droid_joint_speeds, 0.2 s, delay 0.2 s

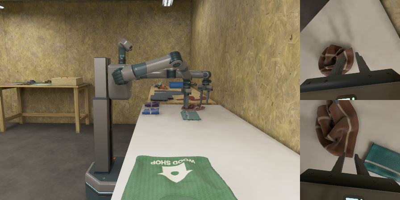R joints 110 6 -123 87 -64 60 58, 619 26 842, -1 5 -100, 17 -98 -5, 38. L joints 91 6 -93 37 93 -92 -88, 797 107 862, -4 3 -100, 87 -50 -5, 44. Torso joints 602. Base. Camera 335 -1887 1206, -2 99 -16, 100 2 0

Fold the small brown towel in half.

[-0.06, -0.02, -0.03, -0.01, -0.05, -0.05, 0.02, 0.70, -0.10, 0.00, 0.01, -0.03, -0.06, 0.08, -0.02, 0.66, 0.000, 0.000, 0.000, 0.00]
